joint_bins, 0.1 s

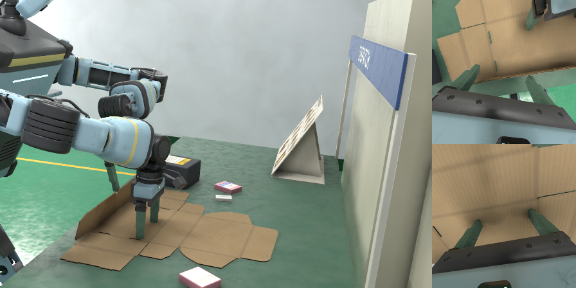R joints 110 16 -104 85 -95 74 -110, 511 -46 15, 1 0 -100, 0 -100 0, 100. L joints 108 29 -96 124 65 -90 69, 413 89 80, 26 4 -97, -43 -89 -15, 100. Torso joints 417. Base. Camera 879 -1244 552, -17 96 -24, 98 19 9

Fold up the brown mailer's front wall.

128 128 128 128 128 128 128 232 130 128 130 133 131 124 132 232 128 128 128 128
